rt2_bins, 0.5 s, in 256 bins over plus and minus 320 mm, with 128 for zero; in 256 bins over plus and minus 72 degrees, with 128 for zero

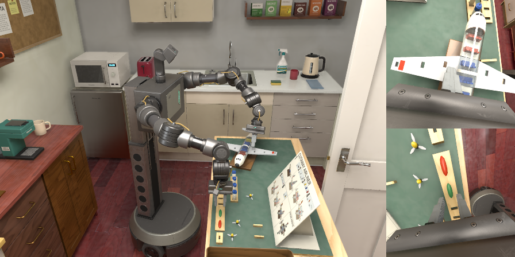R 573 -518 87, 0 1 -100, -97 -25 0, 29. L 638 13 123, -2 -47 -88, -100 3 0, 0. Base. Camera 849 -1615 1080, -31 83 -46, 94 33 -2

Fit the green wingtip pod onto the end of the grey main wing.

0 128 127 126 128 127 127 188 128 128 128 128 128 128 255 128 128 128
